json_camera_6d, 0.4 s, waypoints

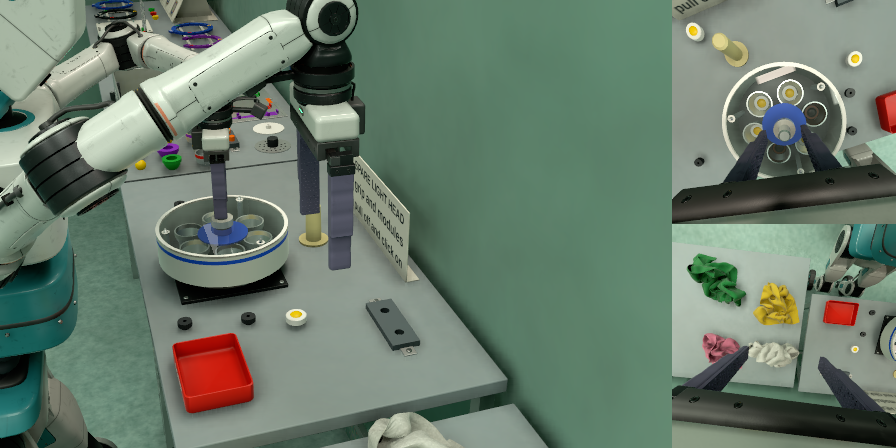R -15 7 972, 0 88 47, -27 -45 85, 128. L -225 -39 1599, 0 88 47, 12 46 -88, 62. Camera 866, 0 -88 -47
{"right": {"position": [-0.015, 0.007, 0.972], "rotation": [-0.964, 0.126, -0.236, -0.267, -0.453, 0.850], "gripper": 0.128}, "left": {"position": [-0.225, -0.039, 1.599], "rotation": [0.993, -0.050, 0.106, 0.117, 0.464, -0.878], "gripper": 0.062}}

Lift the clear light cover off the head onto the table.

{"right": {"position": [-0.015, 0.007, 0.972], "rotation": [-0.964, 0.126, -0.236, -0.268, -0.453, 0.850], "gripper": 0.128}, "left": {"position": [-0.225, -0.013, 1.612], "rotation": [0.992, -0.062, 0.110, 0.126, 0.467, -0.875], "gripper": 0.062}}
